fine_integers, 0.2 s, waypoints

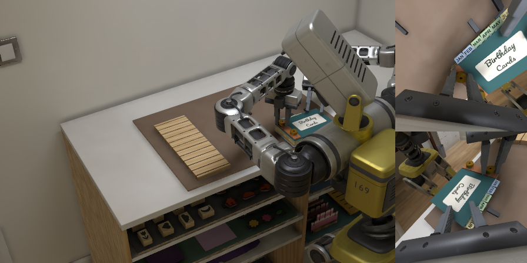R 363 -254 55, -42 67 -61, 85 53 0, 37. L 391 -121 58, 0 0 -100, -93 -37 0, 24. Base. Camera -652 1076 1172, 63 -50 -59, -65 -76 -5
36281,-25446,5510,-11081,-20034,-5419,3681,39118,-12089,5825,25957,-17636,32,2363,0,0,0

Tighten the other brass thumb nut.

36251,-25467,5206,-11146,-20068,-5362,3681,39134,-12086,5844,25853,-17790,30,1643,-1,8,0
